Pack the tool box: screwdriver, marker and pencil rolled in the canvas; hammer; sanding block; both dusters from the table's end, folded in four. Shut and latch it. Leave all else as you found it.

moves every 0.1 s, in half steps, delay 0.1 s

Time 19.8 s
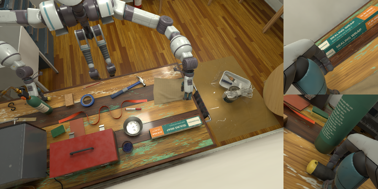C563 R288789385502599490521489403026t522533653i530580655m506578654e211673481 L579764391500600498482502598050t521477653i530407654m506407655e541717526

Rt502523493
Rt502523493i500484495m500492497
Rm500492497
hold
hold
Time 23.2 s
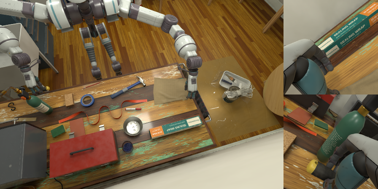C563 R297764398501600495519495402024t522534653i530580655m506578654e224656503 L587764394500600498485502599050t521477653i530407654m506407655e553717530

B495524494
B495525494
B494527494
B494528493
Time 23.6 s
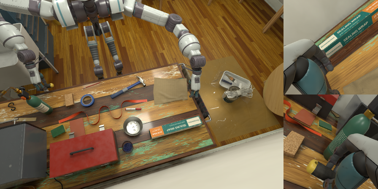C563 R303764406501600495517495402024t522534653i530580655m506578654e233656512 L594764396500600498486502599050t521477653i530407654m506407655e563717533

B494530493
B494531493
B493532492
B493534492
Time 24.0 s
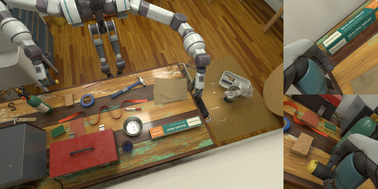C563 R312764415501600495515495401024t522534653i530580655m506578654e244656523 L602764398500600498489502599050t521477653i530407654m506407655e574717536

B493535492
B493536491
Rt504523494i499483495 B492536491
B492537491
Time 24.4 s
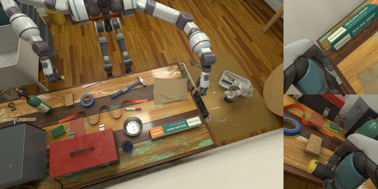C563 R322764425501600495512495401024t522534653i530580655m506578654e256656535 L611764401500600498491502600050t521477653i530407654m506407655e587717539

B492538491
B492539491
B492539491
B492540490
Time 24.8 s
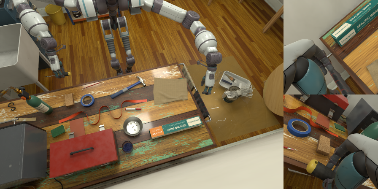C563 R333764436500600495509495401024t522534653i530580655m506577654e271656548 L622764404500600498494502600050t521477653i530407654m506407655e601717543

B492540490
B492541490
B492541490
B492541490
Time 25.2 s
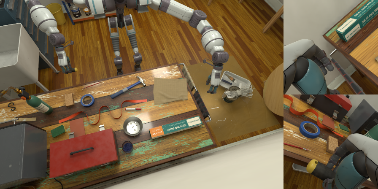C563 R345764447500600495506495400024t522534653i530580655m506577654e286656561 L633764406500600498497502600050t521477653i530407654m506407655e616717546

B491540491
B491540491
B492540490
B492540490
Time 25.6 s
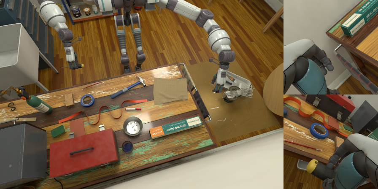C563 R357764458500600495503495400024t522534653i530580655m506577654e302656573 L644764409500600497500503600050t521477653i530407654m506407655e631717548

B492540490
B492540491
B492539491
B492538491
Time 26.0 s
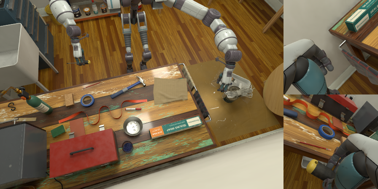C563 R370764468500600495500495400024t522534653i530580655m506577654e318656584 L655764411500600498503502600050t521477653i530407654m506407655e646717551

B492537491
B493536491
B493535491
Rt502523493 B493534492
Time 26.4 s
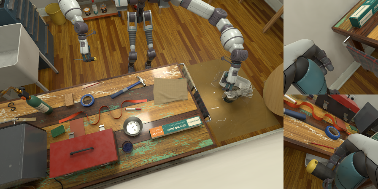C563 R381764477500600495498495400024t522534653i530580655m506577654e332656595 L665764412500600498506502600050t521477653i530407654m506407655e660717552

B493534492
B493533492
B493531493
B494529493
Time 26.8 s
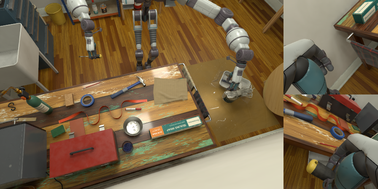C563 R392764485500600495495495400024t522534653i530580655m506577654e346656604 L674764413500600498508502600050t521477653i530407654m506407655e672717553

B495528493
B495527493
B495525494
B495523495
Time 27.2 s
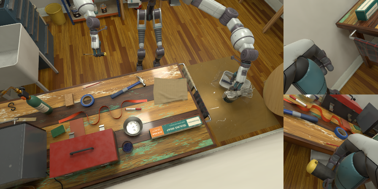C563 R401764491500600495493495400024t522534653i530580655m506577654e357656611 L681764413499600498510502599050t521477653i530407654m506407655e683717554

B495522495
B495520495
B496518495
B497517496
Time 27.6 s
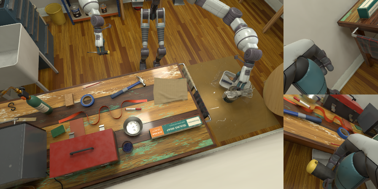C563 R408764496499600495492495400024t522534653i530580655m506577654e366656616 L687764414499600498512503599050t521477653i530407654m506407655e690717554

B497515497
B497513497
B498511497
B498509498
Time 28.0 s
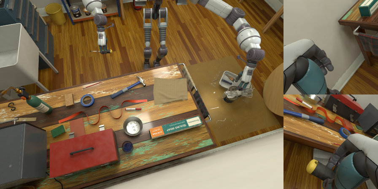C563 R413764499499600495491495401024t522534653i530580655m506577654e372656620 L691764414499600498513503599050t521477653i530407654m506407655e695717554

B498507498
B499506499
hold
hold
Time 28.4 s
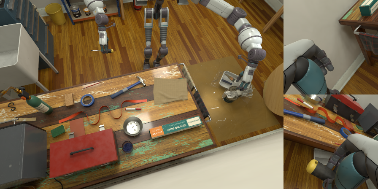C563 R415764500499600495491495401024t522534653i530580655m506577654e374656621 L692764414499600498513503599050t521477653i530407654m506407655e698717554

hold
hold
hold
hold
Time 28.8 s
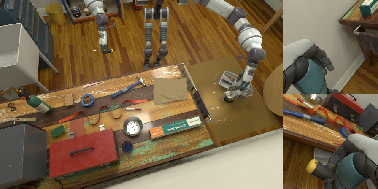C563 R414764500500600495491495401024t522534653i530580655m506577654e374656621 L692764414500600498513502599050t521477653i530407654m506407655e698717554

hold
hold
hold
R537500482
R573498464500498500500
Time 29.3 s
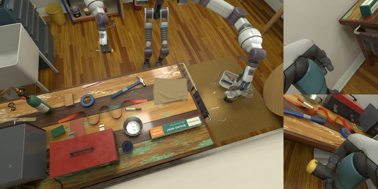C563 R415764500499600495490495401024t522534653i530580655m506577654e373658619 L692764414499600498513503599050t521477653i530407654m506407655e698717554

R589498455
R590498453500498500500
R590498456
R588498458498498501500
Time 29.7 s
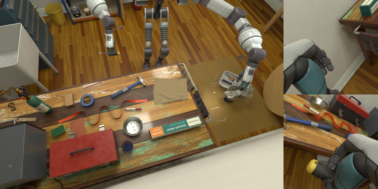C563 R434764490500600495492495400024t522534653i530580655m506577654e368671601 L692764414500600498513502599050t521477653i530407654m506407655e698717554

R587500459498496501500
R588500458
R587498456500498500500t501523493i499483494m501494498
R587498456500498500500
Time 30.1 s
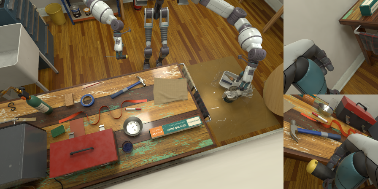C563 R453764481499600495494495400024t522534653i530580655m506577654e368689580 L692764414500600498513502599050t521477653i530407654m506407655e698717554

R587500459
R587500459500498500500e531570393
R588498458e539564392
R587496456498498501500
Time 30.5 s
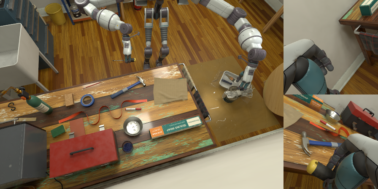C563 R472764471500600495495495400024t521534653i529579655m506578654e374705556 L692764414500600498513502599050t521477653i530407654m506407655e698717554

R587500459498496501500
R588500458
R588498458
R587498459500498500500e568540411
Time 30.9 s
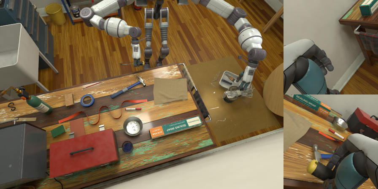C563 R491763462500600495497495400024t521534653i529579655m506578654e387718535 L692764414500600498513502599050t521477653i530407654m506407655e698717554

R580504459e566532422
R575508460497498500500e565534433
R572510460e564530439
R571510461e563526441
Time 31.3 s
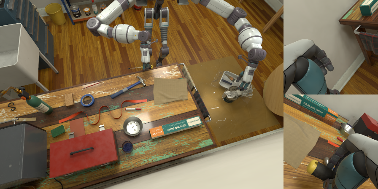C563 R509765453500600495498495400024t521534653i529579655m506578654e402725519 L692764414500600498513502599050t521477653i530407654m506407655e698717554

R572508460500498500500e566522445
R572510460e568522448
R572510460497498500500e566518452
R572512460e567518456
